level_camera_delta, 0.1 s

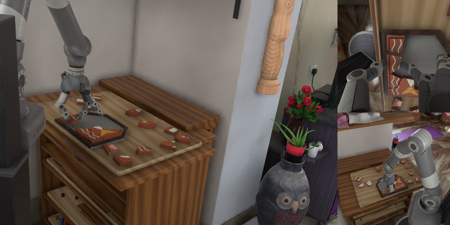R -322 638 1409, -4 100 -4, 76 6 64, 33, tips 0 -29 175, 30 114 166, 0 27 178, -30 113 167. Base. Camera 706, 4 38 92, 99 -10 0

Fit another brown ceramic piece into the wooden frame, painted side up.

R500502500500500499485t500503499i500500500m500496499r500505496 B500500500
